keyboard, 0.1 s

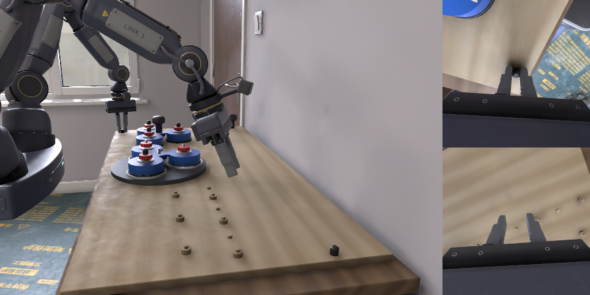R 24 241 717, 38 92 -6, -15 0 -99, 35. L -399 328 1446, 0 100 0, -89 0 -45, 14. Base. Camera 358, 0 27 96, 100 0 0

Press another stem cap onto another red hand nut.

R> d17 f2 s16 l2 L> x14
